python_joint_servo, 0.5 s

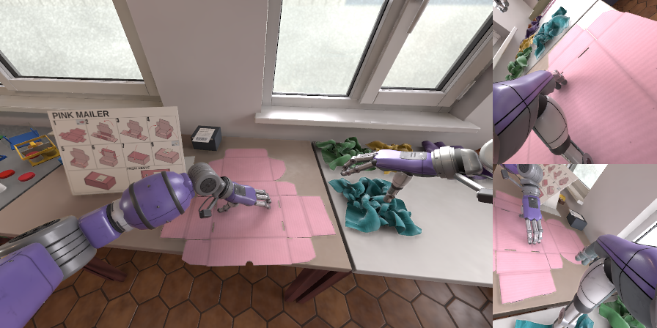R joints 29 68 7 108 100 -64 -38, 459 -322 963, 14 15 -98, 63 74 21, 96, tips 15 -12 123, 21 106 124, 4 107 125, -13 107 122. L joints 74 33 -67 97 66 -54 -36, 486 7 797, 19 1 -98, -9 100 -1, 96, tips 18 36 106, 21 -130 107, 4 -130 108, -13 -131 104. Torso joints 420. Base. Head 0 43. Camera 172 0 1307, 73 0 -68, 0 -100 0
right.servo_j([0.498, 1.189, 0.119, 1.882, 1.742, -1.119, -0.669])
right.gripper.move(0.096)
right.move_thumb(0.015, -0.012, 0.123)
right.move_index(0.021, 0.106, 0.124)
right.move_middle(0.004, 0.107, 0.125)
right.move_ring(-0.013, 0.107, 0.122)
left.servo_j([1.284, 0.568, -1.161, 1.692, 1.150, -0.943, -0.620])
left.gripper.move(0.096)
left.move_thumb(0.018, 0.036, 0.106)
left.move_index(0.021, -0.130, 0.107)
left.move_middle(0.004, -0.130, 0.108)
left.move_ring(-0.013, -0.131, 0.104)
torso.move(0.420)
base.move(0.000, 0.000, 0.000)
head.move(0.002, 0.752)

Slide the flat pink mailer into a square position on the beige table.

right.servo_j([0.509, 1.186, 0.111, 1.879, 1.745, -1.121, -0.672])
left.servo_j([1.303, 0.585, -1.166, 1.713, 1.153, -0.974, -0.597])
left.move_thumb(0.017, 0.035, 0.107)
left.move_index(0.022, -0.126, 0.110)
left.move_middle(0.005, -0.124, 0.112)
left.move_ring(-0.013, -0.131, 0.105)
